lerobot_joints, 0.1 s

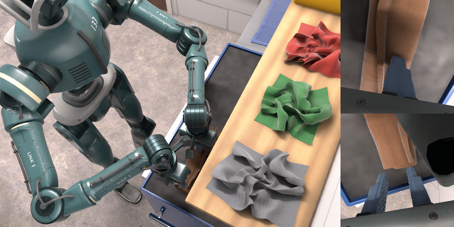R joints 70 39 -71 101 67 -93 -33, 498 -171 454, 17 -1 -98, 98 0 17, 30. L joints 69 5 -73 72 64 -97 -28, 498 -22 416, 2 1 -100, -100 1 -2, 0. Torso joints 498. Base. Camera 736 -403 1417, -34 39 -86, 86 49 -12
{"right_j1.pos": 69.7, "right_j2.pos": 39.4, "right_j3.pos": -71.2, "right_j4.pos": 101.1, "right_j5.pos": 66.9, "right_j6.pos": -93.3, "right_j7.pos": -33.0, "right_grip.pos": 27, "left_j1.pos": 69.1, "left_j2.pos": 4.5, "left_j3.pos": -73.3, "left_j4.pos": 72.0, "left_j5.pos": 64.4, "left_j6.pos": -96.7, "left_j7.pos": -27.6, "left_grip.pos": 0, "t1.pos": 498.5, "forward.pos": 0.0, "left.pos": 0.0, "turn_left.pos": 0.0}

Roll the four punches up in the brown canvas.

{"right_j1.pos": 69.7, "right_j2.pos": 39.4, "right_j3.pos": -71.2, "right_j4.pos": 101.1, "right_j5.pos": 66.9, "right_j6.pos": -93.3, "right_j7.pos": -33.0, "right_grip.pos": 27, "left_j1.pos": 68.7, "left_j2.pos": 4.8, "left_j3.pos": -73.2, "left_j4.pos": 73.0, "left_j5.pos": 64.6, "left_j6.pos": -97.2, "left_j7.pos": -26.4, "left_grip.pos": 0, "t1.pos": 498.4, "forward.pos": 0.0, "left.pos": 0.0, "turn_left.pos": 0.0}
